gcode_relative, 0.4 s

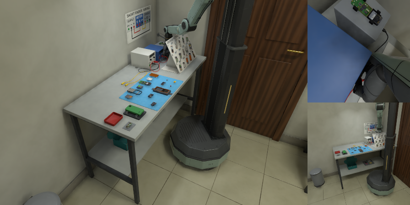R 265 -488 836, 41 50 -76, -55 -54 -64, 0, tips 22 43 128, 25 66 131, 8 54 76, -13 52 67. Base. Camera 706 1368 1668, -14 -80 -59, -98 18 -1

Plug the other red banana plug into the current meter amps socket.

G91 G1 X6.8 Y-6.1 Z-0.3 A0.0 B0.0 C0.0 S0.2
M100 (base) -0.1 0.0 0.0
